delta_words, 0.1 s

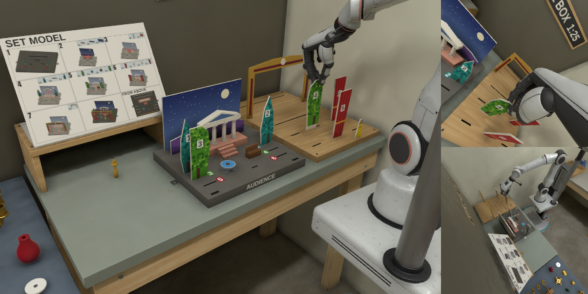R 330 396 1204, 17 97 15, -60 -2 80, 0, tips 21 54 176, 33 76 177, 8 74 178, -14 60 80, -31 59 72. Base. Camera 1436, 0 48 88, 100 -1 0

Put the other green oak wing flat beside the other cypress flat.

R left 51 near 38 tipleft 1t502514495i499494498m499492496r500500500l501500500 B500500500
